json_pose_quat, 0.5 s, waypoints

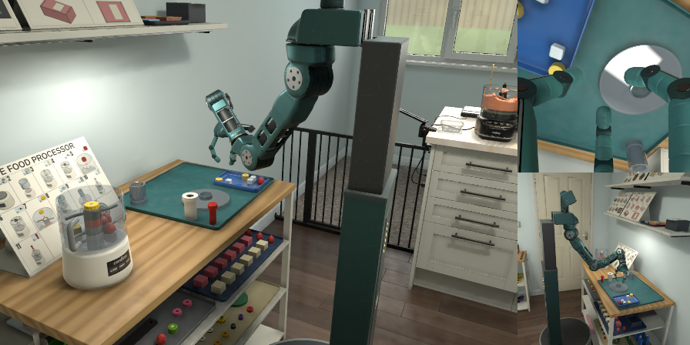R 454 -266 146, 1 1 -100, 11 99 1, 49, tips 0 -33 152, 29 17 152, -28 16 152. Base. Camera -258 1192 699, 35 -87 -35, -93 -38 2
{"arm": {"position": [0.454, -0.266, 0.146], "rotation": [0.003, 0.057, 0.998, 0.005], "gripper": 0.049, "thumb": [0.000, -0.033, 0.152], "index": [0.029, 0.017, 0.152], "middle": [-0.028, 0.016, 0.152]}, "base": [0.000, 0.000, 0.000]}

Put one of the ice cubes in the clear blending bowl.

{"arm": {"position": [0.403, -0.393, 0.087], "rotation": [0.004, 0.269, 0.963, 0.001], "gripper": 0.050, "thumb": [0.000, -0.033, 0.153], "index": [0.029, 0.016, 0.152], "middle": [-0.029, 0.016, 0.152]}}
